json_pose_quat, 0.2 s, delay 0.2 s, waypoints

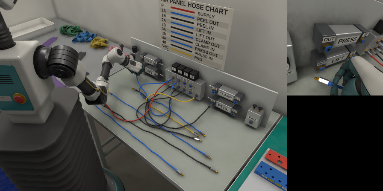R 549 -367 41, 31 0 -95, -1 -100 0, 0, tips 17 34 107, 19 50 108, 7 45 62, -10 43 56, -22 42 51. Base. Camera -676 -570 854, 77 11 -63, 8 -99 -7
{"arm": {"position": [0.549, -0.367, 0.041], "rotation": [0.000, -0.987, 0.006, -0.158], "gripper": 0.000, "thumb": [0.017, 0.034, 0.107], "index": [0.019, 0.050, 0.108], "middle": [0.007, 0.045, 0.062], "ring": [-0.010, 0.043, 0.056], "little": [-0.022, 0.042, 0.051]}, "base": [0.000, 0.000, 0.000]}

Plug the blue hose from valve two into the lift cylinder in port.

{"arm": {"position": [0.516, -0.392, 0.041], "rotation": [-0.027, -0.975, 0.159, -0.155], "thumb": [0.019, 0.046, 0.100], "index": [0.022, 0.037, 0.098], "ring": [-0.010, 0.042, 0.056], "little": [-0.021, 0.041, 0.051]}, "base": [0.000, 0.000, -0.001]}
